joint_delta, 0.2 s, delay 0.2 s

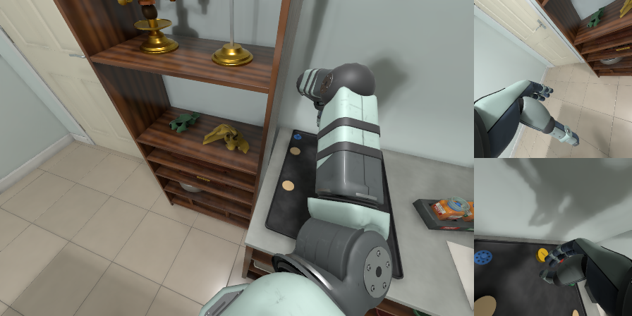R joints 133 44 -19 62 51 -26 26, 371 -711 161, 0 0 -100, -35 -94 0, 15, tips 13 25 105, 20 53 106, 6 53 105, -8 33 56. L joints 170 54 55 138 73 -18 -11, 381 231 320, 0 0 -100, -100 0 0, 81, tips 13 10 103, 18 -89 104, 3 -89 105, -11 -90 102. Torso joints 709. Base. Head -39 49. Camera 118 -46 639, 51 -41 -75, -62 -78 1

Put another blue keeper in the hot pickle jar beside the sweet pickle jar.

R495498502497500497501499t500500500i500500500m500500500r500500499 L496499497495499503496500 B499499499
